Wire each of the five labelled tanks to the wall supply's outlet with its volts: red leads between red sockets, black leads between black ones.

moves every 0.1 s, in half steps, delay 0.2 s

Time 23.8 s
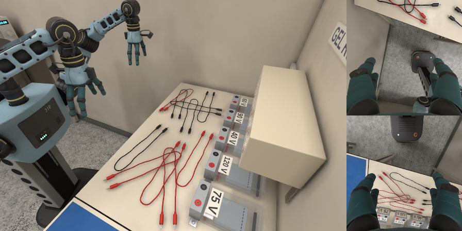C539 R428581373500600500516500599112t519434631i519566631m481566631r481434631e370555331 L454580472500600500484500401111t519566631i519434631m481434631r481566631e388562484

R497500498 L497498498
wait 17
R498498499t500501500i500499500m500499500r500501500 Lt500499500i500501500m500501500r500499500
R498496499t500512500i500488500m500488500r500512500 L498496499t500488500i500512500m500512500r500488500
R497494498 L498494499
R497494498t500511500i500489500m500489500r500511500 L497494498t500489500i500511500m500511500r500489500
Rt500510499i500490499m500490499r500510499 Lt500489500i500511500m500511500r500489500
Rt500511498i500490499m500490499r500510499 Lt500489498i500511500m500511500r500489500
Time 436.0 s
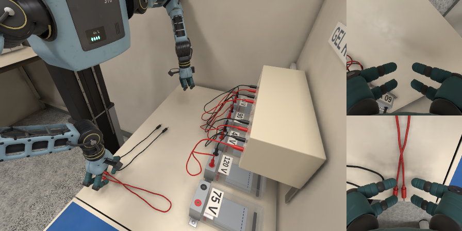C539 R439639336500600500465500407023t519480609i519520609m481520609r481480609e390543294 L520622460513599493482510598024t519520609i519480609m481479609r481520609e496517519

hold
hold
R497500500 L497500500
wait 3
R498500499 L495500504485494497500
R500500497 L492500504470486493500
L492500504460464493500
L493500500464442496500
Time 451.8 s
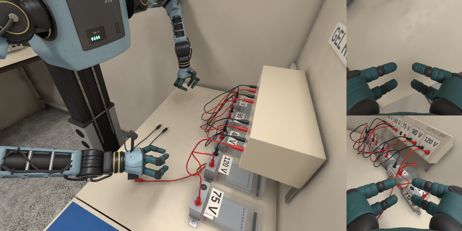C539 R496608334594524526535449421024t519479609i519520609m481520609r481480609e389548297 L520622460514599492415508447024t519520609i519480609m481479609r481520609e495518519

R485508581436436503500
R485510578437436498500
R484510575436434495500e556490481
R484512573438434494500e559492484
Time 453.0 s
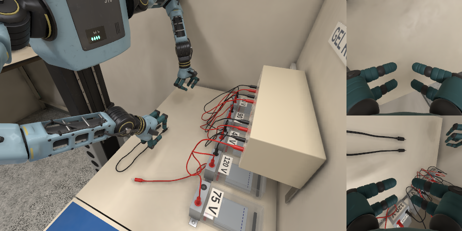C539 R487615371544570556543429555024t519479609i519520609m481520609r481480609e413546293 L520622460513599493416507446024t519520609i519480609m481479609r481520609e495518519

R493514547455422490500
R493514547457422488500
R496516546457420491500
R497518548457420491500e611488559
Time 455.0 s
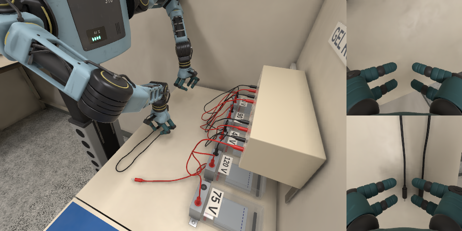C539 R485639395499600500421499561024t519480609i519520609m481520609r481480609e463549330 L520622460513599493416507446024t519520609i519480609m481479609r481520609e495518519

hold
R499510502
R499520504500502497500
R499530504
R498532503
R497528500
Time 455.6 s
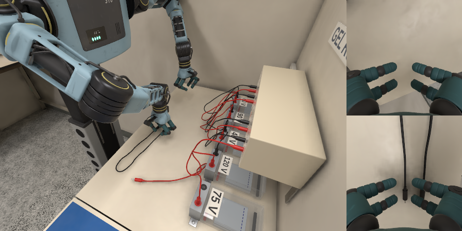C539 R486641395500600500421500561024t519480609i519520609m481520609r481480609e463550331 L520622460513599493416507446024t519520609i519480609m481479609r481520609e495518519

R498524499
hold
hold
hold
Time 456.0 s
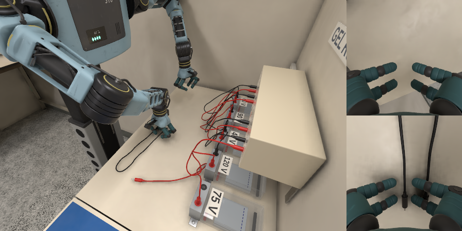C539 R486646395500600500421500561024t519480609i519520609m481520609r481480609e462553333 L520622460513599493416507446024t519520609i519480609m481479609r481520609e495518519

hold
R498506499t500505500i500496500m500495500r500505500
R498508499
Ri500496501
Rt500504501i500496501m500496501r500504501
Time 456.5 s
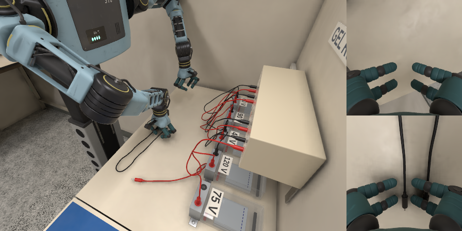C539 R486646395501600500421500561020t519482608i519519608m481518608r481482609e462553333 L520622460513599493416507446024t519520609i519480609m481479609r481520609e495518519

Rt500504501i500496501m500496501r500504501
Rt500504501i500496501m500496501r500504501
Rt500504501i500496501m500496501r500504501
Rt500504501i500496501m500501501r500499501
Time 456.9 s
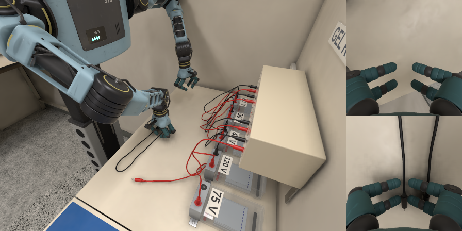C539 R486646396501600500421500561010t519488608i519514608m481513608r481487608e462553333 L520622460513599493416507446024t519520609i519480609m481479609r481520609e495518519

Rt500504501i500496501m500502501
Rt500504501i500496501
Rt500504501i500496501
Rt500504501i500496501
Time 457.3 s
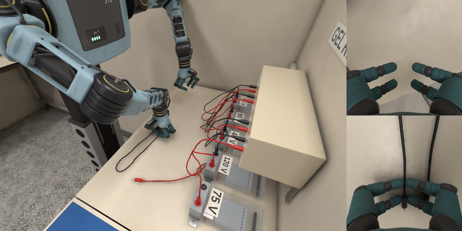C539 R486646396501600500421500561001t519492608i519509608m481512608r481487608e462553333 L520622460513599493416507446024t519520609i519480609m481479609r481520609e495518519

Rt500502499i500496498m500496498r500504498
Rt500509492i500486488m500485489r500515489
Rt500514486i500479478m500478479r500522479
Rt500515484i500477475m500477476r500523476
Rt500514486i500479477m500478478r500522478
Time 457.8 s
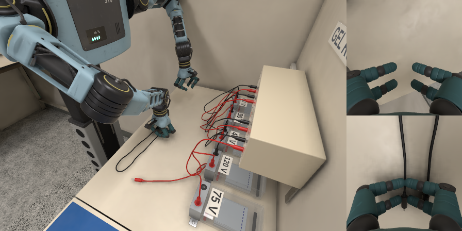C539 R486646396500600500421500561000t519495608i519508608m481511608r481489608e462553334 L520622460513599493416507446024t519520609i519480609m481479609r481520609e495518519

hold
R495498496500498500500i500480478
R497474488504492498500
R499446474505484496500
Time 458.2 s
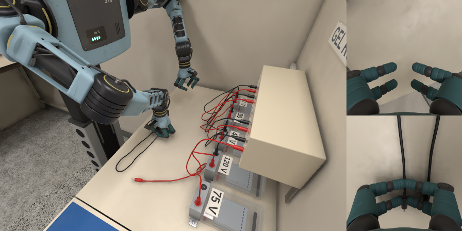C539 R486647396501600500421500561000t519496607i519505607m481510606r481490606e462553333 L520622460513599493416507446024t519520609i519480609m481479609r481520609e495518519

R502424450506466492500
R505418429503450490500e500422423
R510424413498434489500
R516432407495426489500
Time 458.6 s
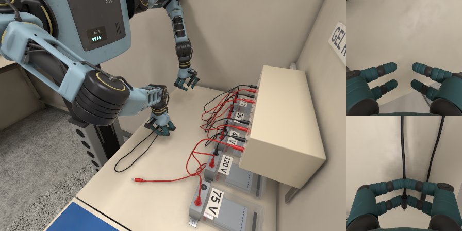C539 R486638390504600503414501551000t519496607i519505607m481510607r481490607e462549327 L520622460513599493416507446024t519520609i519480609m481479609r481520609e495518519

R520442408491422488500
R523448411488420489500
R527454416487418488500
R529456420485418489500
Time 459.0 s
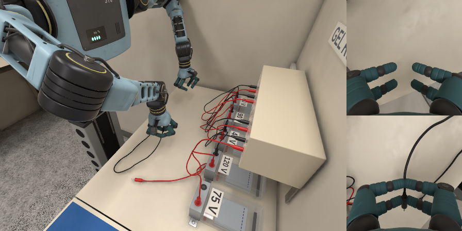C539 R490627375509599503401509510000t519496607i519505607m481510607r481490607e460534314 L520622460513599493416507446024t519520609i519480609m481479609r481520609e495518519

R531458424484418488500
R533460428481418489500
R533460432478418489500
R533460438477418488500e492438494
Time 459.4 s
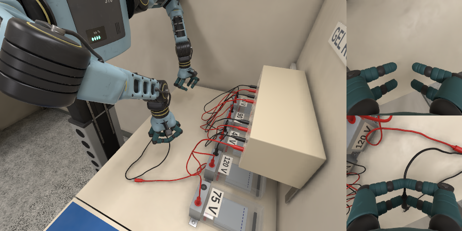C539 R495619361516599501409515462000t519496607i519505607m481510607r481490607e457522307 L520622460513599493416507446024t519520609i519480609m481479609r481520609e495518519

R533460442472420484500e492442497
R530462445469420482500
R528460451464424478500
R528460456460426473500
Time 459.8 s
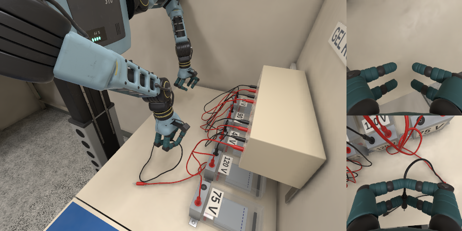C539 R502613351524597497439513422000t519496607i519505607m481510607r481490607e455512304 L520622460513599493416507446024t519520609i519480609m481479609r481520609e495518519

R526458457455432467500
R526458455452440460500
R527456446449454451500
R529454440451466442500
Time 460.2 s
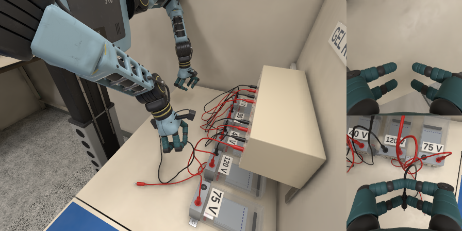C539 R507605343543590488479497402000t519496607i519505607m481510607r481490607e453504304 L520622460513599493416507446024t519520609i519480609m481479609r481520609e495518519

R531454434457482434500
R535458432464496427500
R538464431476510421500e481580476
R543472435486520418500e475610479 Le501504498
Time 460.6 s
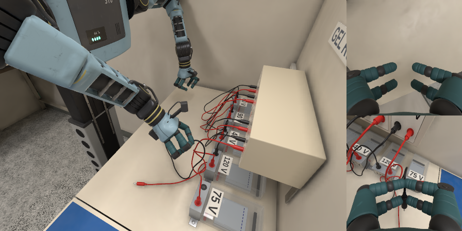C539 R514597332573565478493474404000t519496607i519505607m481510607r481490607e448504300 L520622460513599493416507446024t519520609i519480609m481479609r481520609e495518519

R549488437499526417500e472636487
R550510442508528419500e475656507
R539552457515524429500e484664533
R524590478519520444500e499652556
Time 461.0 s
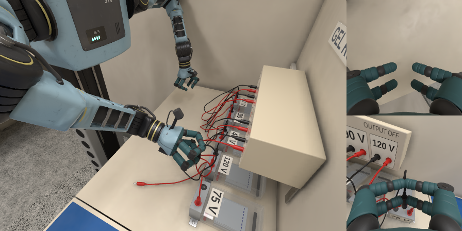C539 R523592321591524465471476407000t519496607i519505607m481510607r481490607e444520296 L520622460513599493416507446024t519520609i519480609m481479609r481520609e495518519

R505604496518512466500e502624561
R494594508515506483500e495594551
R491560508e490556530
R492532504506502499500
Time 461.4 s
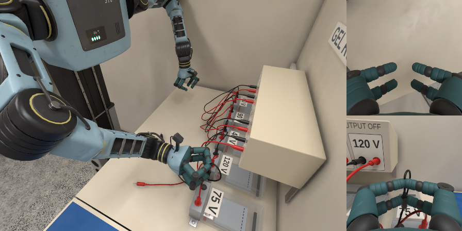C539 R528605317590500457457496410000t519496607i519505607m481510607r481490607e443546303 L520622460513599493416507446024t519520609i519480609m481479609r481520609e495518519

hold
hold
hold
hold
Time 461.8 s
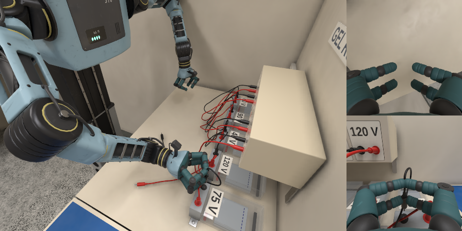C539 R527611318590501456456499410000t519496607i519505607m481510607r481490607e442553307 L520622460513599493416507446024t519520609i519480609m481479609r481520609e495518519

hold
R498510499502500507500
R500522500505500514500
R500530500
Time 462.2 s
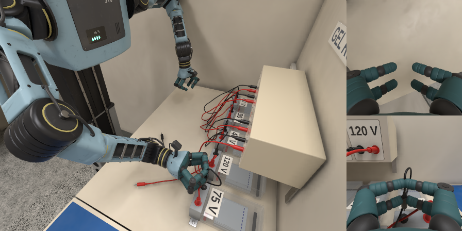C539 R527611318590501456456500410000t519496607i519505607m481510607r481490607e442553307 L520622460513599493416507446024t519520609i519480609m481479609r481520609e495518519

R500530500502500507500
R498526499
R498520499
hold
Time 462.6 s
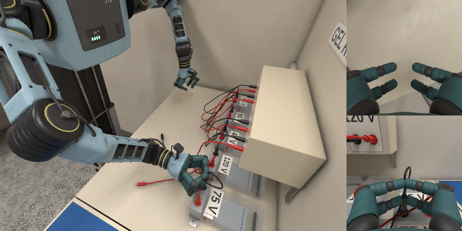C539 R527616318589507456456498410000t519496607i519505607m481510607r481490607e442553308 L520622460513599493416507446024t519520609i519480609m481479609r481520609e495518519

hold
hold
hold
hold
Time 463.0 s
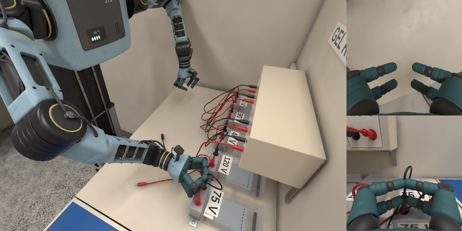C539 R528617319589507456456499410000t519496607i519505607m481510607r481490607e442555309 L520622460513599493416507446024t519520609i519480609m481479609r481520609e495518519

R497494498
R496486499
R488486506
R481490513
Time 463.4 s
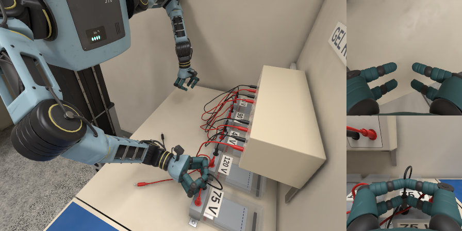C539 R527617318589508456456499410000t519496607i519505607m481510607r481490607e442555309 L520622460513599493416507446024t519520609i519480609m481479609r481520609e495518519

R474496518
R474498518
R482500511
hold
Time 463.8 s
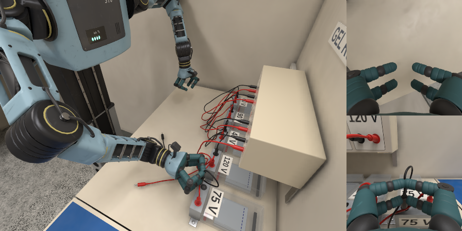C539 R525616321589508456456499410000t519496607i519505607m481510607r481490607e441554308 L520622460513599493416507446024t519520609i519480609m481479609r481520609e495518519

R506498492
R517498483
R523498479
R519498481
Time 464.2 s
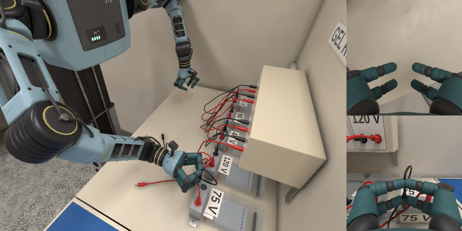C539 R524616321589508456456499410000t519496607i519505607m481510607r481490607e441554308 L520622460513599493416507446024t519520609i519480609m481479609r481520609e495518519

R510498490
R504498495
hold
hold
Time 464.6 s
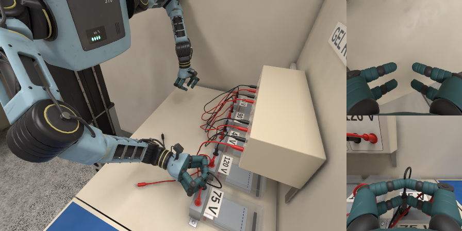C539 R527616318589507456456499410000t519496607i519505607m481510607r481490607e442554308 L520622460513599493416507446024t519520609i519480609m481479609r481520609e495518519

hold
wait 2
R499502502
R499506502
R497510500
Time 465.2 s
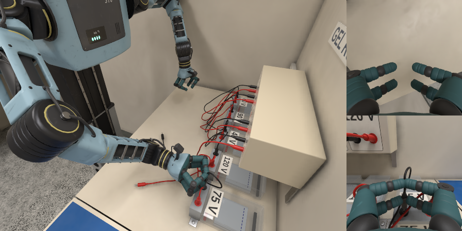C539 R527616318589508456456499410000t519496607i519505607m481510607r481490607e442554308 L520622460513599493416507446024t519520609i519480609m481479609r481520609e495518519

R498510499
R498508499
hold
hold
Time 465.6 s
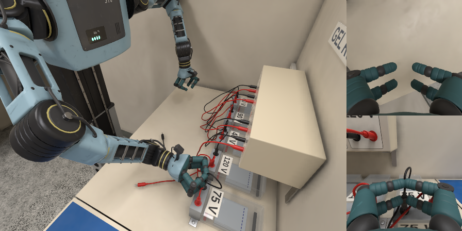C539 R527617319589507456456498410000t519496607i519505607m481510607r481490607e442555309 L520622460513599493416507446024t519520609i519480609m481479609r481520609e495518519

hold
R498510499
R498518499
R498526499
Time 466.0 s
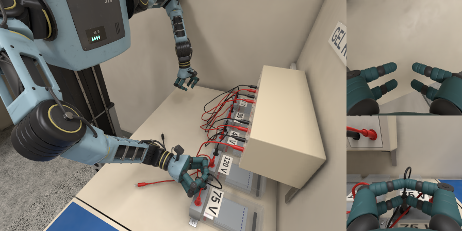C539 R528617319589507456456498410000t519496607i519505607m481510607r481490607e442555309 L520622460513599493416507446024t519520609i519480609m481479609r481520609e495518519

R498526499
R498524499
hold
hold
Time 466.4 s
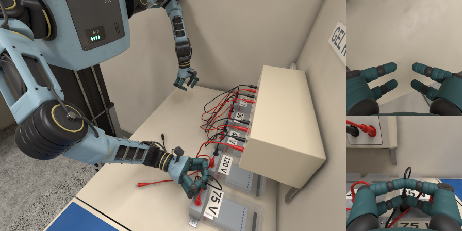C539 R528619319589507456456498410000t519496607i519505607m481510607r481490607e443556311 L520622460513599493416507446024t519520609i519480609m481479609r481520609e495518519

hold
hold
R500506497t500513487
R498502499t500508492i500486486m500484486r500516486
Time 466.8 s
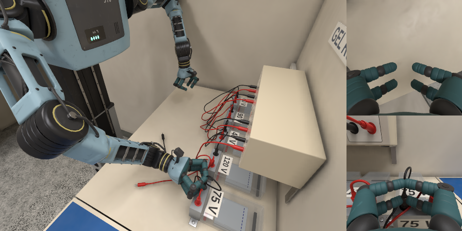C539 R527620319589508456456498410000t519496607i519505607m481510607r481490607e443557311 L519622460513599493416507446024t519520609i519480609m481479609r481520609e495518519

R498500499t500495499i500501497m500497496r500502496
Rt500485502i500513502m500508502r500491502
Rt500484503i500516503m500510502r500489502
Rt500486503i500517504m500511503r500489503
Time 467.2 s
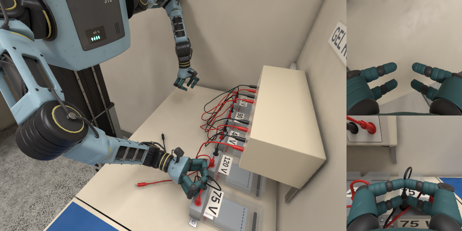C539 R527620319589508456456498410000t519493606i519506606m481511607r481489607e442556311 L520622460513599493416507446024t519520609i519480609m481479609r481520609e495518519

Rt500495501i500510502m500509502r500494502
Ri500503501m500507502r500498501
Ri500499500r500501500
Rt500501500i500498500
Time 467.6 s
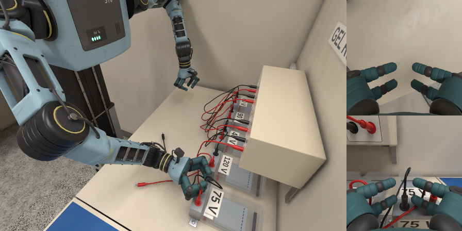C539 R528620319589508456456498410027t519479609i519522609m481521609r481479609e442557311 L520622460513599493416507446024t519520609i519480609m481479609r481520609e495518519

Rm500501501
R490498503 L492500487
R472496511m500499500 L481500459502504501500
R445490524503500500500m500498500 L468502422503508502500
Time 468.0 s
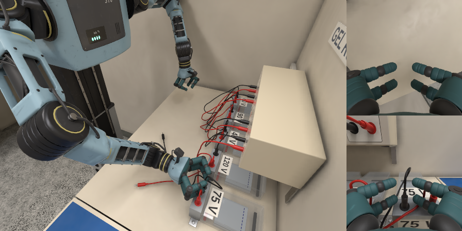C539 R528620319589508456456499410024t519480609i519521609m481524610r481480609e442557311 L520622460513599493416507446024t519520609i519480609m481479609r481520609e495518519

R420478535508502499500m500497499e475490474 L452502386505516504500
R410468538521510498500 L443504361506520505500
R417460528544522495500m500498499 L435506348505526506500e534646413
R429460515562532493500 L436508344505528506500
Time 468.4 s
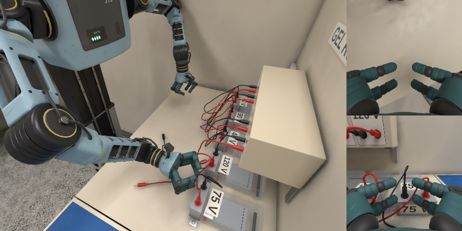C539 R518618323589509456455501410024t519480609i519520609m481522610r481480609e439556308 L515623447511599494413507451024t519520609i519480609m481479609r481520609e498528517

R438466499574538490500m500499500 L433512344507530508500
R443476490577540490500 L434514343507530508500
R443486483577544487500 L432520343506530509500
R443494480575546488500 L433526344505528506500e502578338
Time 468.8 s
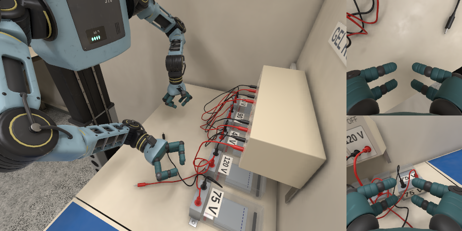C539 R506612325581525446441532426024t519480609i519520609m481521609r481480609e432554302 L504625420506600497406504466024t519520609i519480609m481479609r481520609e503553500

R441500479574548490500 L434536350504526505500e492558338
R443504480574548490500 L441548365502520504500
R446506483572552490500 L454560394500512503500
R447508484569554491500 L469560430499506502500
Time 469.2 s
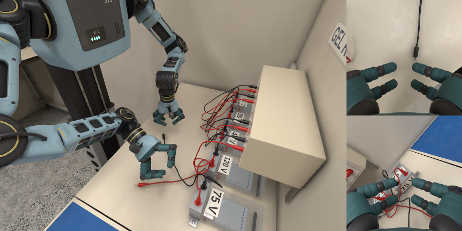C539 R496612322567546442429562466024t519480609i519520609m481520609r481480609e422552298 L493630394502600501402502482024t519520609i519480609m481479609r481520609e504568472

R448508487566558491500 L484542468
R449508488566558491500 L494520491
R448510489563562492500
R450510491562564493500
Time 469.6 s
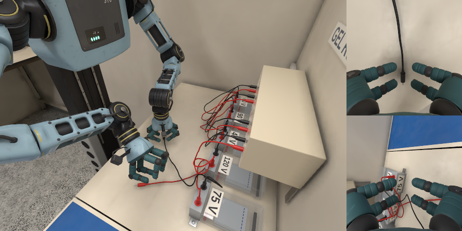C539 R487614318552567447430569518024t519480609i519520609m481520609r481480609e413549294 L488639381501600502401501486024t519520609i519480609m481479609r481520609e499573456

R449510492560566492500
R450508493559566494500
R450508493555568493500
R449508495554572495500
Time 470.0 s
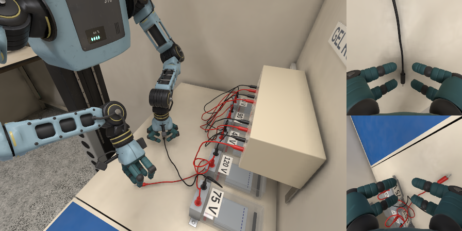C539 R478616317537583458449556565024t519480609i519520609m481520609r481480609e405545292 L489639382500600501401501486024t519520609i519480609m481479609r481520609e499573456

R451508496551574495500
R451508496548576496500
R452506494544576495500
R450506493541580495500
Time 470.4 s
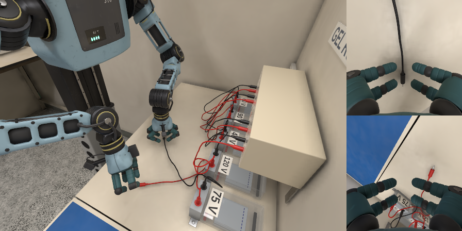C539 R469618316525593473486531594024t519480609i519520609m481520609r481480609e397540291 L489639382500600501401501486024t519520609i519480609m481479609r481520609e499573456

R452504492538582496500
R450506491535582496500
R448506487530582497500
R443508483526584499500
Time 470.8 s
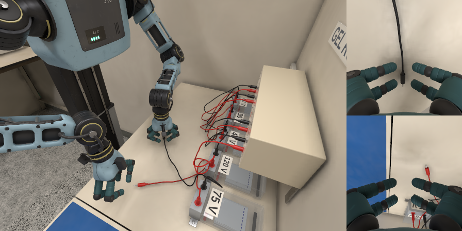C539 R461619314518597486533507594024t519480609i519520609m481520609r481480609e390533290 L489639382500600501401501486024t519520609i519480609m481479609r481520609e499573456

R438508479520584500500
R435510477516580499500
R437510474510568500500
R448508477507550500500
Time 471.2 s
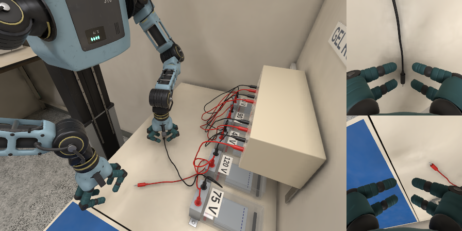C539 R451621311514599493574494567024t519480609i519520609m481520609r481480609e384526291 L489639382500600501401501486024t519520609i519480609m481479609r481520609e499573456

R468504486504528501500
hold
R496500502
hold
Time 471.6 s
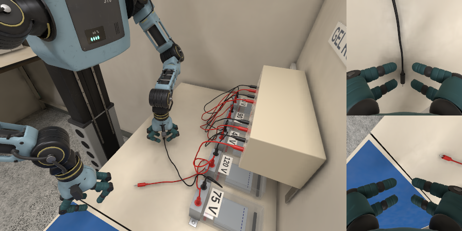C539 R443622307512599494590491544024t519480609i519520609m481520609r481480609e380519292 L489639382500600501401501486024t519520609i519480609m481479609r481520609e499573456

hold
hold
hold
R499498504
R501498506
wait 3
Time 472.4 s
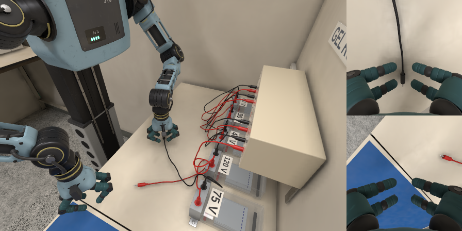C539 R443622307512599494590492543024t519480609i519520609m481520609r481480609e380519292 L489639382500600501401501486024t519520609i519480609m481479609r481520609e499573456

L501508506499500502500
L503518510
L503530510497500500500
L501532506
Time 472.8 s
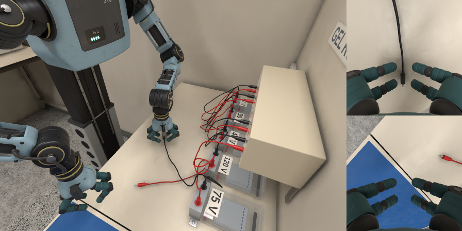C539 R443622307512599494590492543024t519480609i519520609m481520609r481480609e380519292 L489640382500600501401500486024t519520609i519480609m481479609r481520609e499573456

L500530503
L499524502
hold
hold
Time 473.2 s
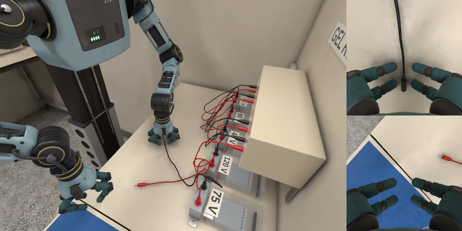C539 R443622308512599494590492543024t519480609i519520609m481520609r481480609e380519292 L489645382500600500401500486024t519520609i519480609m481479609r481520609e498574457

hold
L499508504t500495500i500505500m500505500r500495500
L499510504
hold
Lt500496501i500504501m500504501r500496501
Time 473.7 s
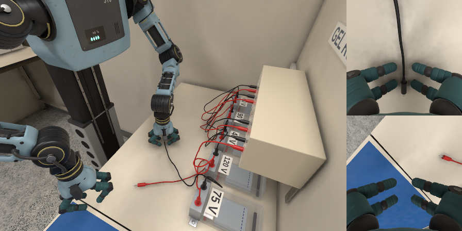C539 R443622308512599494590492543024t519480609i519520609m481520609r481480609e380519292 L489646382500600500401500486024t519520609i519480609m481480609r481520609e498574457

Lt500496501i500504501m500504501r500496501
Lt500496501i500504501m500504501r500496501
Lt500496501i500504501m500504501r500496501
Lt500496501i500504501m500498501r500501501
